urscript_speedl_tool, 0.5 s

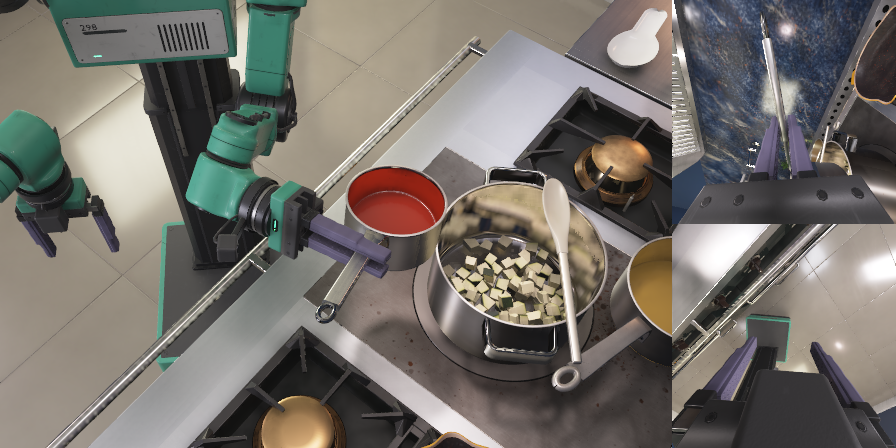R -374 866 536, 0 100 0, -100 0 -9, 80. L 46 684 403, 85 -7 -52, -10 95 -29, 11. Camera 1012, 0 83 55, 100 0 0

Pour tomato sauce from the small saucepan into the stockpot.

speedl(in_tool([0.000, 0.000, 0.000, 0.00, 0.00, 0.00]), a=5) # right
rq_move(0) # right
speedl(in_tool([-0.077, -0.063, 0.126, 0.18, -0.26, -0.36]), a=5) # left
rq_move(255) # left
